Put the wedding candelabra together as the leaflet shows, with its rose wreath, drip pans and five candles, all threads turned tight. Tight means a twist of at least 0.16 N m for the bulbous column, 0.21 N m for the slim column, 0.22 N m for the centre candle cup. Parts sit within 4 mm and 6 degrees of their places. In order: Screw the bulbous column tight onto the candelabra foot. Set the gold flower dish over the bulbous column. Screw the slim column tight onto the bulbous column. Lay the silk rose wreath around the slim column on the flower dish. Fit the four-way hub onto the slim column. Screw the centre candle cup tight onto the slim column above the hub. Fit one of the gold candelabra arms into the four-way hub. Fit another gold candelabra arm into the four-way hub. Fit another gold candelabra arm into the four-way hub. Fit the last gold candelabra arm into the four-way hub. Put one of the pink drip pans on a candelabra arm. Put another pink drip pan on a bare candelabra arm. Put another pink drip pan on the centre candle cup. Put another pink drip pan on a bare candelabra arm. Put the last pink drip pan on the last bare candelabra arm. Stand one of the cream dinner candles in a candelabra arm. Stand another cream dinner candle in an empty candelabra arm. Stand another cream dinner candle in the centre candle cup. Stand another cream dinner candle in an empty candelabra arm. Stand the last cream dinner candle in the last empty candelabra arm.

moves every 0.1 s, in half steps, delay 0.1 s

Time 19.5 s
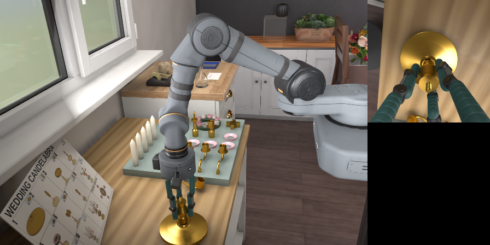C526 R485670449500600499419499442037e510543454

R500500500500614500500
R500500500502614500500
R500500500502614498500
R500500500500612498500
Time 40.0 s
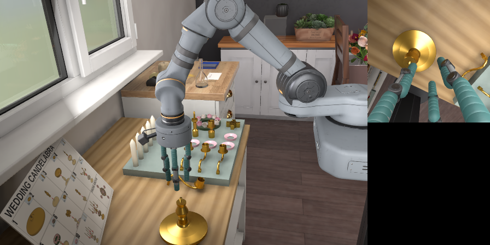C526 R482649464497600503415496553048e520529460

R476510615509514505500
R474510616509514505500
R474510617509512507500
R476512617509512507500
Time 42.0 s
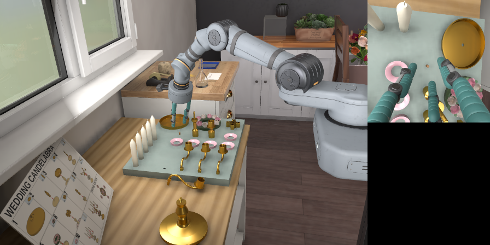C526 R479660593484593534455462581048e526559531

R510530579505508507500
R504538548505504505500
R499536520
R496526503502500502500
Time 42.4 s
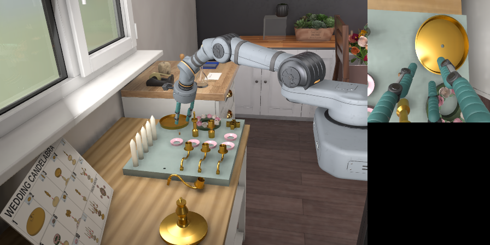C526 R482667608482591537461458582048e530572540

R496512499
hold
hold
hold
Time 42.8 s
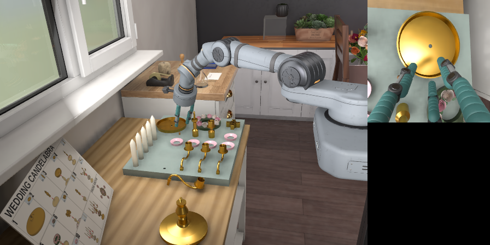C526 R482669608482591538461458582048e530576541

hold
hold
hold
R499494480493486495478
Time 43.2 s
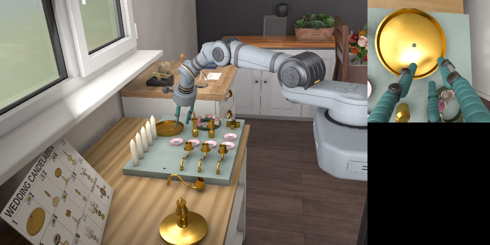C526 R482669608482591538461458582048e530575540

R496490460488472490500
R496484446484462488500
R495488440482458489500
R497504456485470492500
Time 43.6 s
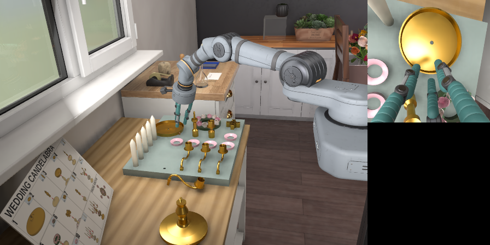C526 R481667599481595526441468574030e530572541

R497520478491484495500
R499518492496494499500
hold
hold
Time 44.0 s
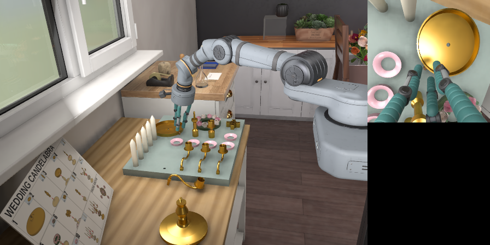C526 R480669595482597519432474569026e531574542

hold
R500516498
R499532496
R498534498
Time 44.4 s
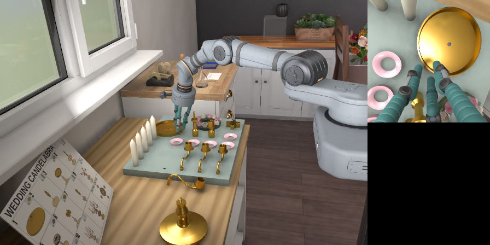C526 R480672594482597518433474569026e531575542

R498526500
R500514500
R500504500
hold
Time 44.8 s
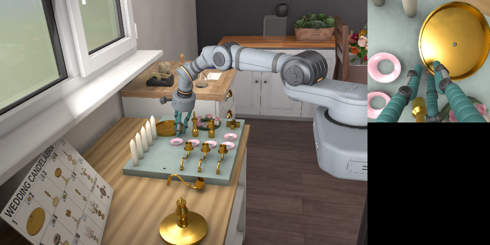C526 R480676594482597518433474569026e530580542

hold
R500500500500500500474
hold
hold
hold
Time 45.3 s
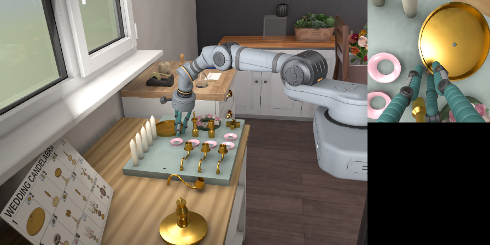C526 R480676594482597518433474569019e530580542

hold
hold
hold
hold
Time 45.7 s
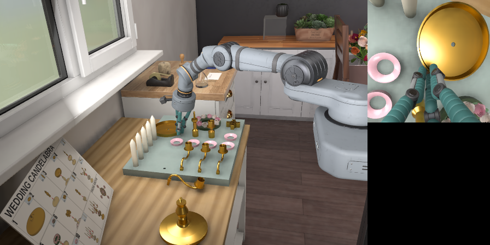C526 R480676594482597519433474569009e530580542

R500492500
R500474500
R500460500
R500454500
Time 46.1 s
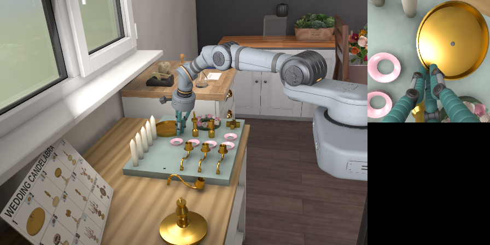C526 R480676594482597518432475569009e530579542

R502468500
R498490502
hold
hold
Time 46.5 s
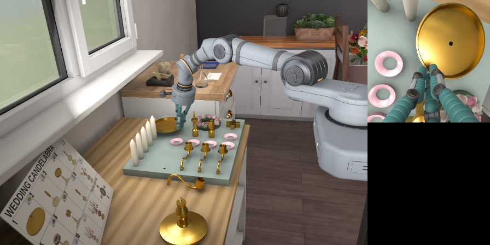C526 R480669594482597518433474569008e531573542

hold
hold
hold
hold
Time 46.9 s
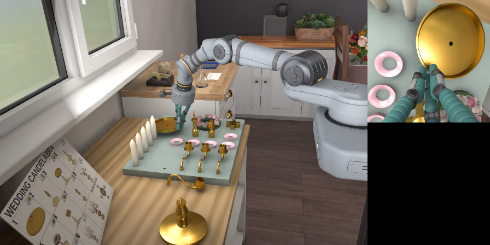C526 R480669594482597518433474569008e531574542

R498498502
hold
hold
hold
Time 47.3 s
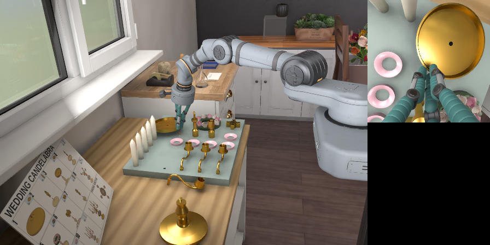C526 R480669594482597518433474569008e531574542

R500474500
R500446500
R500414500
R499398496500498500500
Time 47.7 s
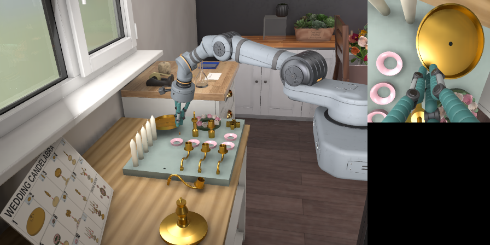C526 R480664594482597518433474569008e531569541

R501390484500490498500
R502396463499482496500
R505422428499468494500e515418469
R508454399498454490500e514422459
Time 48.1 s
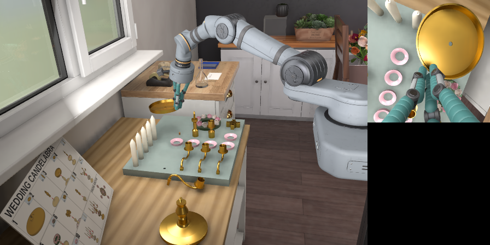C526 R480641591481597517428475564008e533553537

R510482385496446490500
R509500379494444491500
R511508377494442491500
R511508379495442493500
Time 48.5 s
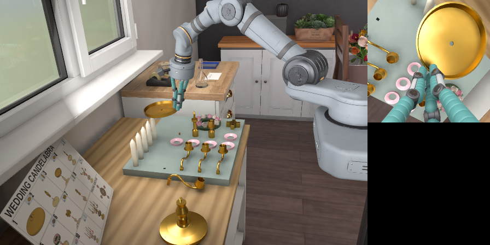C526 R482636567483598509408481533008e536538527

R511506379493442495500
R509506379493442497500
R509508379492442499500
R510508381492444499500
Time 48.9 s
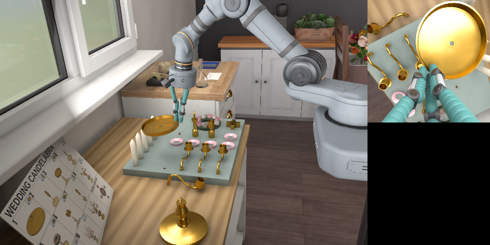C526 R484637541485599499402485491008e537531517

R512508381492444501500
R511506379492442503500
R509506379493442505500
R509506379491442506500
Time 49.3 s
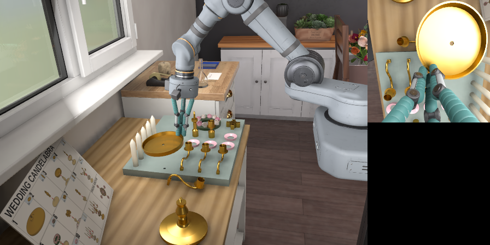C526 R486639515488599489414484451008e536527508

R509508379491442507500
R510508381491444509500
R512506381489444510500
R510508385489446510500
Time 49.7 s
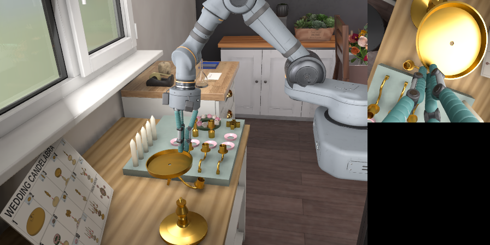C526 R488641489490597479444477421008e535526498

R506520412491458509500
R505532441493472507500e486528486
R504536471495486505500
R501532492
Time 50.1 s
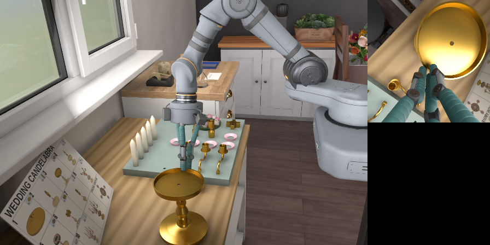C526 R489646470492596472473470408008e532529491

R500518500
R500506498
hold
hold
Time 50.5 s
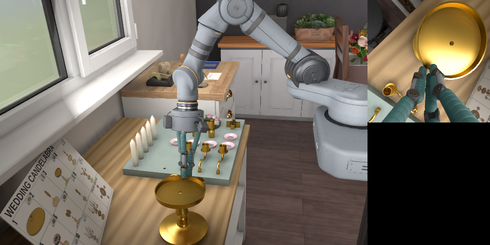C526 R489650469491595470475469408008e530532491

hold
R500498500498500498500
R500500500
R498502500500500500500
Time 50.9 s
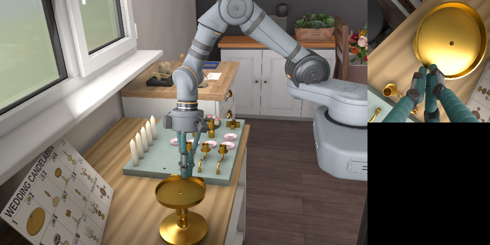C526 R489650469492595470475469408008e530532491

R498502500502500500500
R500502498504500499500
hold
R500502500502500500500
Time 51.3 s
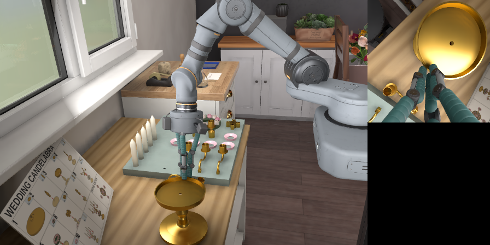C526 R489651468492596472474471408008e529532490

R500502500502500498500
R500502500502500500500
R500504500502500500500
R500504500
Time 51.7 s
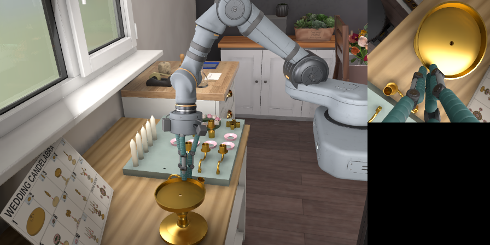C526 R489652468493596474474473407008e529532489

R500506500
R500508500
R502510500
R500508500
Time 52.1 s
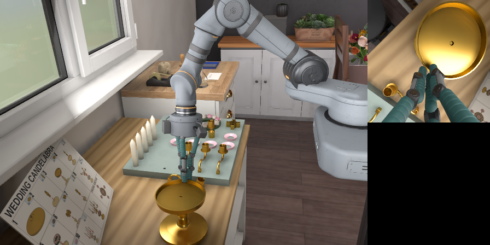C526 R489653468493596475474474407008e528533488

R500508500
R500508500
R500508500
R500508500
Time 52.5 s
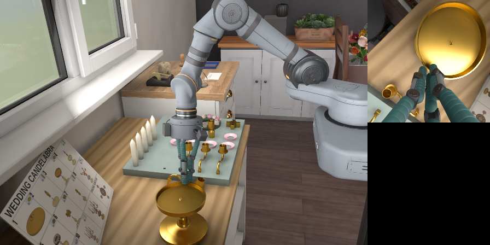C526 R489656468493596475474474407008e527535488

R500506500
hold
hold
hold
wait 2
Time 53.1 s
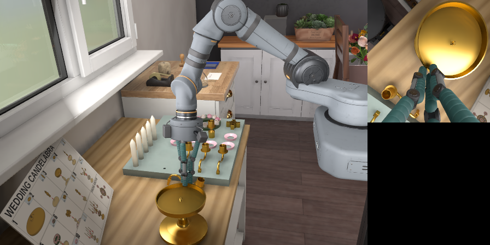C526 R489657468493596474474473407008e526536489

R500500498
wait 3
R500500498500500500535
hold
hold
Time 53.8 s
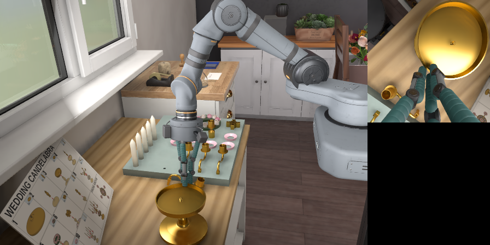C526 R489657468493596475474474407012e526536488

hold
R500500502
hold
hold
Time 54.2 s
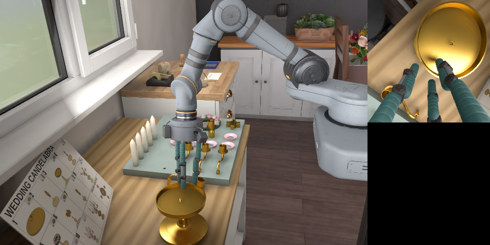C526 R489657468493596474474473407043e526536488

hold
R501488504
R504470512500498500500
R506464536502492502500
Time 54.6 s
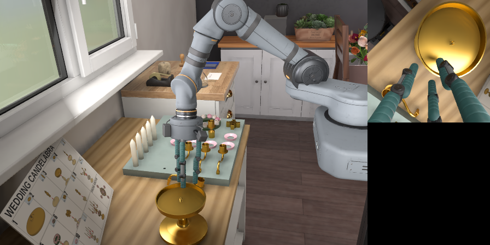C526 R489655469493596474474473407043e526535489

R507474568505482503500
R507484594507472505500
R505488611509466505500
R506490616509464505500
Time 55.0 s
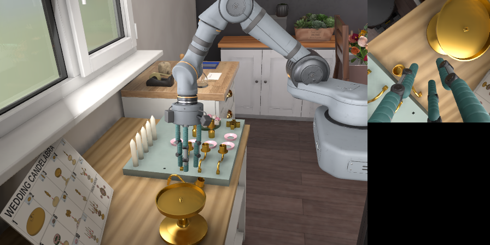C526 R491650485494597477491477403043e531531496

R509490618509462505500
R509490620511462504500
R507490620511464504500
R507490618509464505500
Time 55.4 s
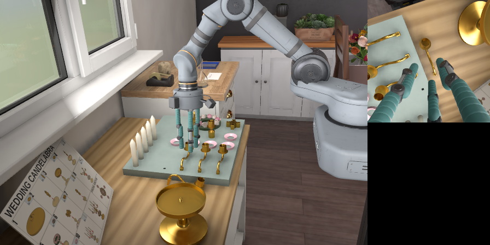C526 R493647511496598483519484403043e535533510

R507490620509462505500
R507490620511462502500
R507490618511462502500
R506490616511462502500
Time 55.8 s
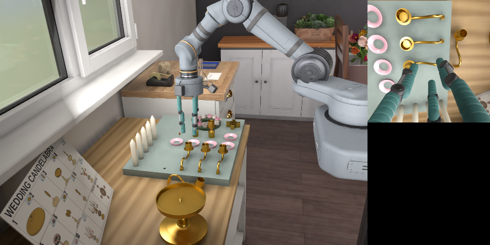C526 R494645538498599488547491412043e538536522

R507490620511462502500
R507488620509462503500
R507488620508462501500
R504492617510464500500
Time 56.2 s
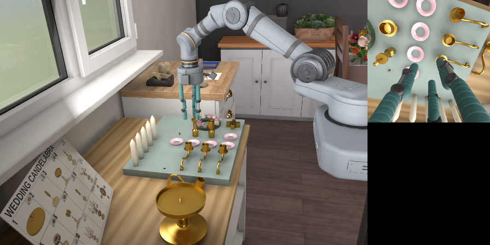C526 R497642564499600494570496429043e540543534

R504494613510464500500
R503506597508468499500
R500538567506480499500
R497560535504488501500
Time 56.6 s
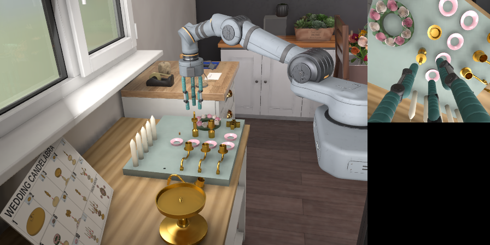C526 R498642586501600499585499448043e539559544

R496554513
R497534505
R496516501
hold
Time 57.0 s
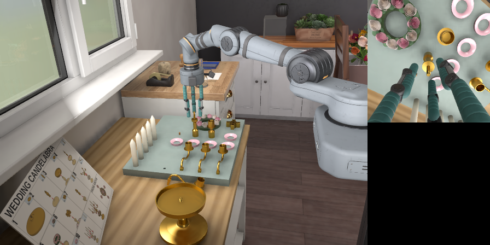C526 R498652589500600500587500451043e538568547

hold
hold
R500516500
R500532498
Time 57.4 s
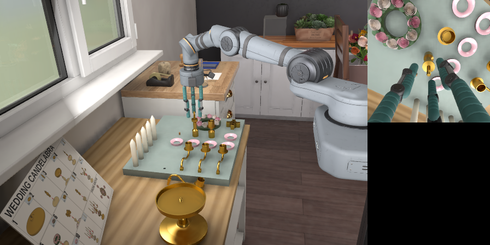C526 R498653590500600500587500451043e538568547

R500536498
R500530500
R500516500
hold
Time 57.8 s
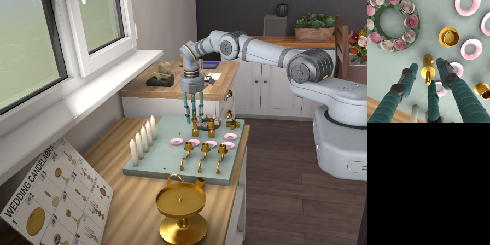C526 R498660589500600500587500451043e537572547

R500500500
hold
R500500500500500500472
R500500500
hold
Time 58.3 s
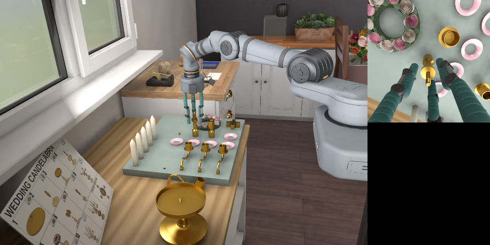C526 R498660589500600500587500451041e537572547

hold
hold
hold
hold
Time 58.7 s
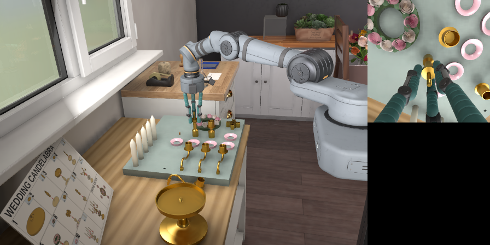C526 R498660589500600500587500451027e537572547

hold
R500496500
R500478502
R500456500
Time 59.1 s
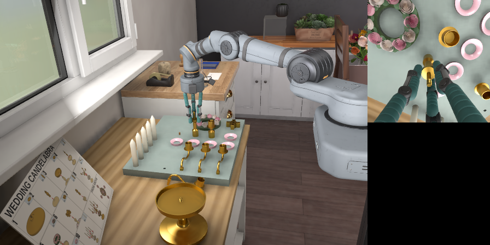C526 R498659589500600500587500451026e537572547

R499434492500498500500
R499426480500496498500
R496442452500488498500
R494468422500478500500
